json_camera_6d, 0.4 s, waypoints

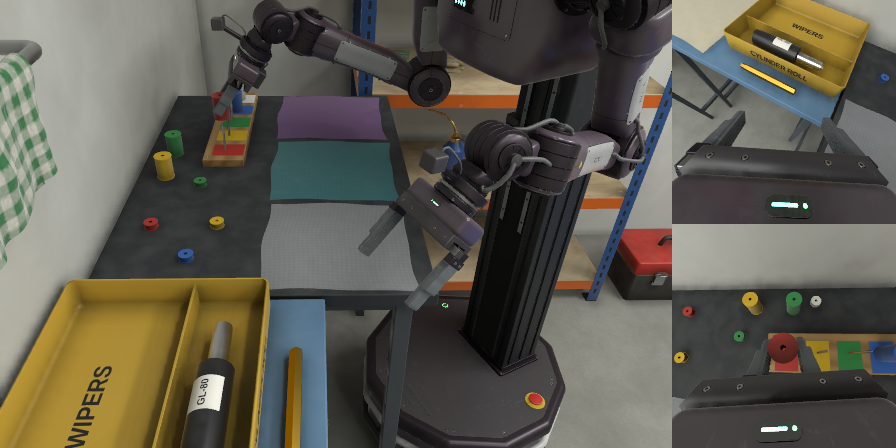R -245 -251 1194, -58 70 42, -12 -58 80, 35. L 73 63 750, -64 75 15, -45 -53 72, 110. Base. Camera 1422, 1 -81 -58
{"right": {"position": [-0.245, -0.251, 1.194], "rotation": [-0.804, -0.418, -0.423, -0.120, -0.582, 0.804], "gripper": 0.035}, "left": {"position": [0.073, 0.063, 0.750], "rotation": [-0.620, -0.392, -0.680, -0.455, -0.527, 0.718], "gripper": 0.110}, "base": [0.000, 0.000, 0.000]}

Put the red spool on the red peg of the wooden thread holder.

{"right": {"position": [-0.245, -0.243, 1.198], "rotation": [-0.804, -0.418, -0.424, -0.121, -0.582, 0.804], "gripper": 0.032}, "left": {"position": [0.073, 0.063, 0.750], "rotation": [-0.619, -0.392, -0.680, -0.455, -0.527, 0.718], "gripper": 0.110}, "base": [0.000, 0.000, 0.000]}
